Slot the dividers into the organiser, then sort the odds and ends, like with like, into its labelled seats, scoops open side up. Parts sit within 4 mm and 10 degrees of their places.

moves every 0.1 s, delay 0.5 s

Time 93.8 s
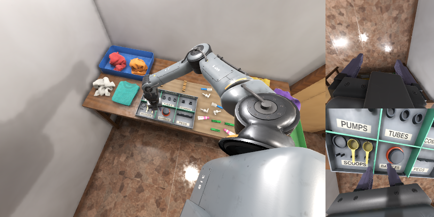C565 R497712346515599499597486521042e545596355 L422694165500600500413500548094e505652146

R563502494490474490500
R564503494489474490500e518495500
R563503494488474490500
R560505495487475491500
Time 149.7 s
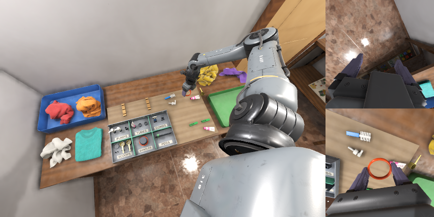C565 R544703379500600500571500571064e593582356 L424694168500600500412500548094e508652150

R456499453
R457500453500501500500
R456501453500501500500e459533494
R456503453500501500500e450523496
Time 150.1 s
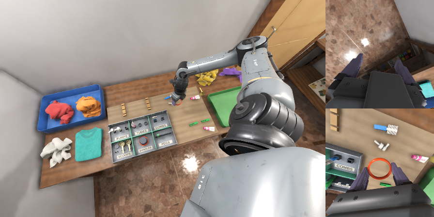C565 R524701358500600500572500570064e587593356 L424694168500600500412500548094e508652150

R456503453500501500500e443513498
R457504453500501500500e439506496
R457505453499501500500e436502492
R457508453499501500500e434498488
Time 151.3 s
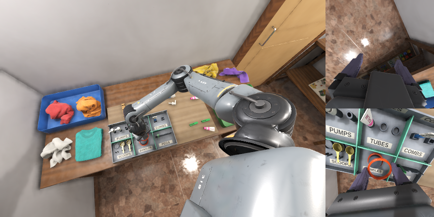C565 R470711298501600500575500566064e524616341 L424693168499600500413500548094e508652150

hold
hold
R500500501
hold
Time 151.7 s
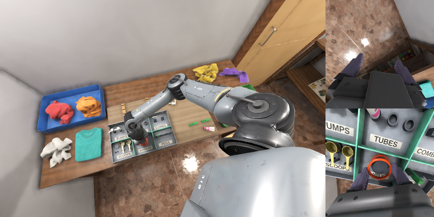C565 R468721297500600500575500566064e522620337 L424694168500600500412500548094e508652150

R501504500
R500509500
R500511500
R500510500
R500508500
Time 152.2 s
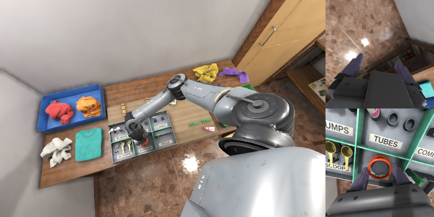C565 R469721297500600500575500566064e523620337 L424694168500600500412500548094e508652150

R501506500500500500510
hold
hold
hold
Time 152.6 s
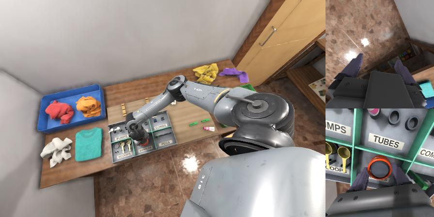C565 R468725297500600500575500566064e523622335 L424694169500600500412500548094e508652150

hold
hold
R500489500
R500477500
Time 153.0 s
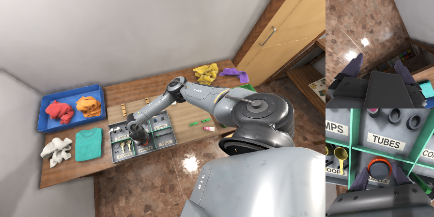C565 R469727297500600500575500566074e523622335 L424694168500600500412500548094e508652150

R503466501500501500500
R510459502500504501494
R528464506500512503500
R547473510500520505500
R559483511499528507500
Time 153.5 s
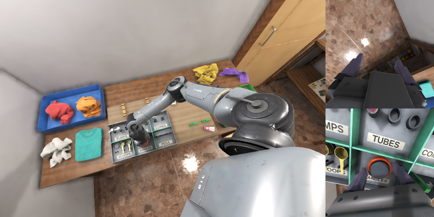C565 R469723297500600500575500566074e523621337 L424694168500600500412500548094e508652150

R560490511498533508494
R561494511496535509500e578477519
R560496511495535510494
R557497511494533509500
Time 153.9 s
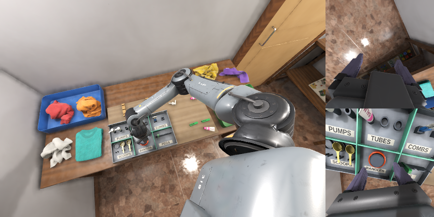C565 R477708299496600500583503556068e536615347 L424694169499600500412500548094e508652150

R554498510494531509494
R552499510493530509500
R552499511492529509494
R553500512491530510500
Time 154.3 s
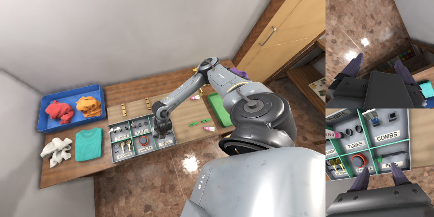C565 R503703304483599501598517509056e570606355 L424694168500600500412500548094e507652150

R556501512490532511500
R559501513489532511500
R560502514487532512500
R559504513486532512500
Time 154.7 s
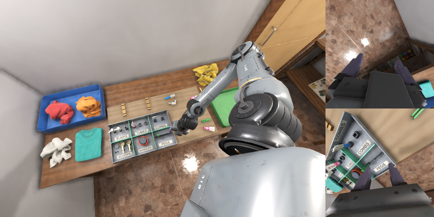C565 R527702308472596503588527461044e594588354 L424693168500600500412500548094e508652150

R558506512485531512497
R556510511484529511497
R554516511484527510497
R544523509487522509497
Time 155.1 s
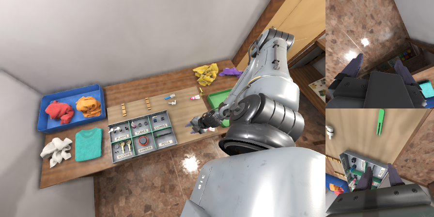C565 R553702314458591504554528421044e601578352 L424694168500600500412500548094e507652150

R526530505491514506500
R511532502495508503500e500537486
R503527502
R500518501
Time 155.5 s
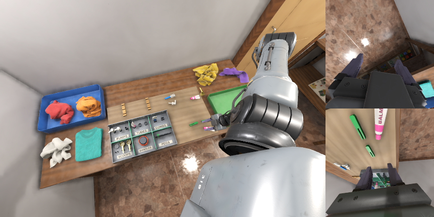C565 R579706319446584505508512401042e604586349 L424694169500600500412500548094e507652150

R500508501
hold
hold
hold
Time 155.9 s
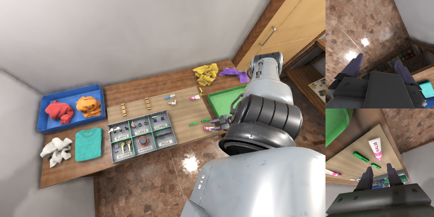C565 R589718321440580506489499401041e604601343 L424693168500600500413500548094e508652150

R500507499500499500500
R500513498500497500500
R500516498
R500516500
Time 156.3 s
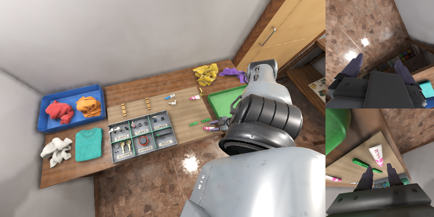C565 R589722321440580506489500401041e604603343 L424694169500600500412500548094e508652150

R500512500
R500508500
hold
hold
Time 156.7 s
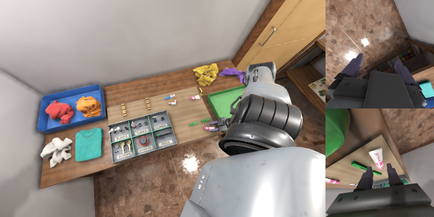C565 R589726321440580505492499400041e604607341 L424694168500600500412500548094e508652150

R500500500500500500480
hold
R500500500
hold
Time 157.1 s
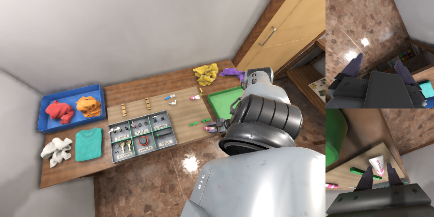C565 R589730321440580505492500400041e604610339 L424694168500600500412500548094e508652150

hold
hold
hold
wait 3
R500490500500500500494
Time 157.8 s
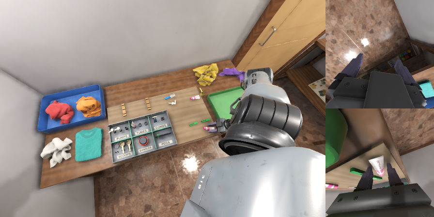C565 R589730321440580505492500400028e604610339 L424694168500600500412500548094e508652150

R499478500
R496468501502498500500
R488464501505495501500
R472468502511490501500
R456475502517485500500
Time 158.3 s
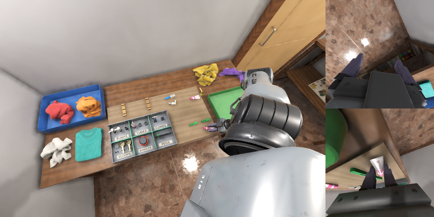C565 R589730321440580505492500400025e604608340 L424694168500600500412500548094e508652150

R446482502523480500500
R444488503526477499500
R445493503528476498500
R444495503529476497500e490511503
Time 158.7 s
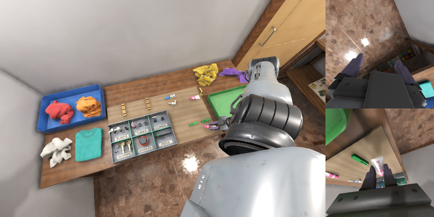C565 R586716321440580506497506400024e604596346 L424694169500600500412500548094e508652150

R443496502529477496500e487516502
R443496503529477495500
R445497503529478494500
R444498503529479493500
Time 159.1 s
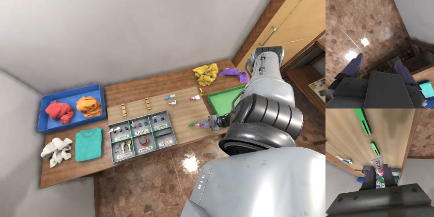C565 R562709322437576515527540412024e601593349 L424694168500600500412500548094e508652150

R443498503530479492500
R444499503530479491500
R444499503529480490500
R444499503530480490500e468529495
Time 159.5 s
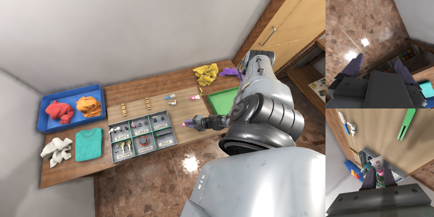C565 R537707324435572526556568452024e595600349 L424694168500600500412500548094e508652150

R444500502530481489500e464528494
R444501503530482488500e463526491
R445501503530482486500e461524489
R445502502529483486500e458521488
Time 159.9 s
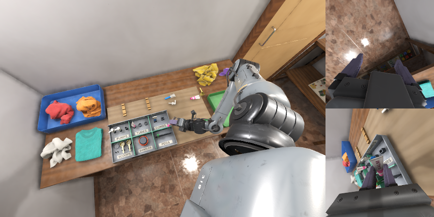C565 R512707325434566536572569505024e586613347 L424694168499600500412500548094e508652150

R447504502526486487500e458518487
R452507502522488489500
R464514501515492492500
R477521501508496495500
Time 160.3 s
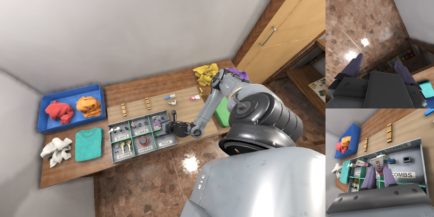C565 R487706326433559545573543553024e569624343 L424693168499600500413500548094e508652150

R489522500503498498500
R498518500
R501510500
hold
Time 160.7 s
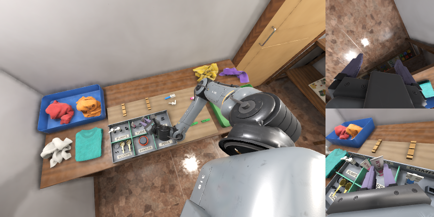C565 R464709327433553553565505576024e552631337 L424694168499600500412500548094e508652150

R500500500
hold
hold
hold
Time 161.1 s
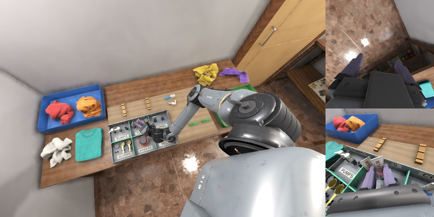C565 R460718327434552554563500578024e550635333 L424694168500600500413500548094e508652150

R500500499499501500500
R501501499
R501504499
R500506500
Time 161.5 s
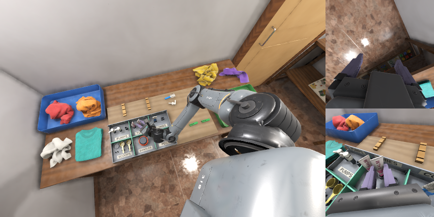C565 R460718327434552553563500578024e550635333 L424694169500600500412500548094e508652150

R500505500
hold
hold
hold
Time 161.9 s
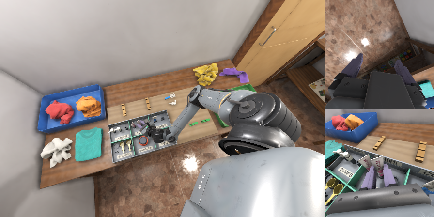C565 R460719327434553554563501577024e550635332 L424694169500600500412500548094e508652150

R500504500
R500508500500500500510
R500506499500500500508
hold
hold
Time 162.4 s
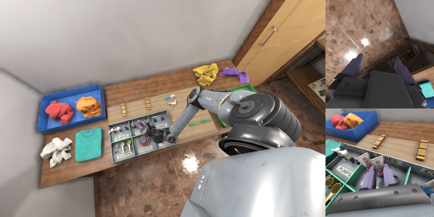C565 R460720327434553554563501577024e550636332 L424694169500600500412500548094e508652150

hold
hold
hold
hold
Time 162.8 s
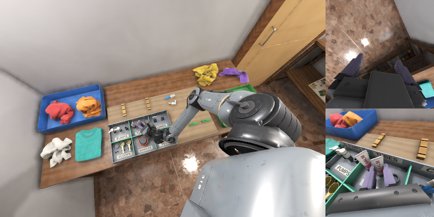C565 R460722327434553554564501577031e549637331 L424694168500600500412500548094e508652150

hold
hold
R507495495
R515488488
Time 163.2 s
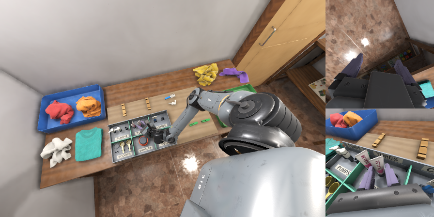C565 R460722327434553554564501577032e549637331 L424694168500600500412500548094e508652150

R520480484
R521474484498501501504
R519467491493504505500e511490514
R517462499487507508500
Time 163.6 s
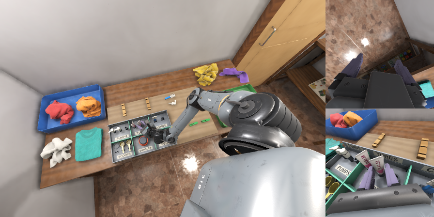C565 R461722327434553554564501577032e550636331 L424694168500600500412500548094e508652150

R518464509479512512500
R522469517473515514500
R526477524471516515500
R527483529470517515500
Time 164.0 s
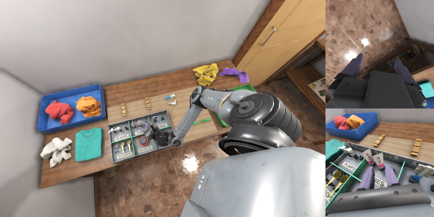C565 R469712320434554553564504576032e554633335 L424694168500600500412500548094e507652150

R528489530469518514500
R528492531468519513500
R528495533468519512500
R528497533468519511500
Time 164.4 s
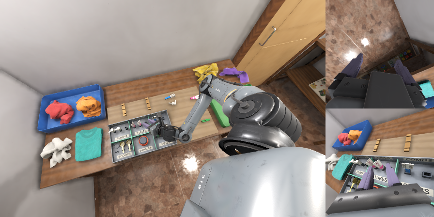C565 R478697325433558546573540555036e570620347 L424693168500600500412500548094e508652150

R528499533468520510500
R528500533468521509500
R528502533469521507500
R527504533469522506500
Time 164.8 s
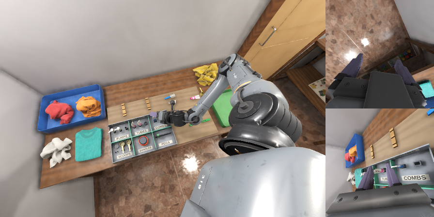C565 R491692338432564536570571508036e586598354 L424693168500600500412500548094e507652150

R526508533468522505500
R526512532468522505500
R524518530469523504500
R521526525470523502500
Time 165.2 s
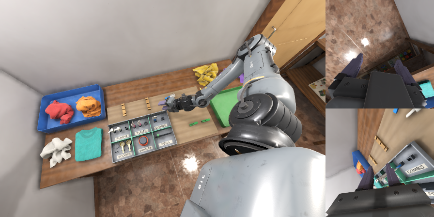C565 R503692353432569525554570453036e594583355 L424693168500600500412500548094e507652150

R514532517473521501500
R508535509477518501500
R504534504485511500500e484526501
R502531501493506499500
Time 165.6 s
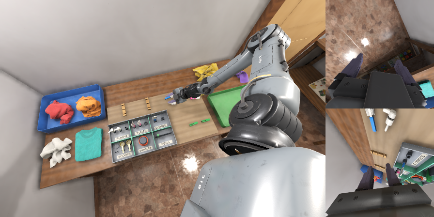C565 R515696368433573514526540412036e596579354 L424693169500600500412500548094e507652150

R499525501498503500500
R501521499
R500511500500500500500
hold
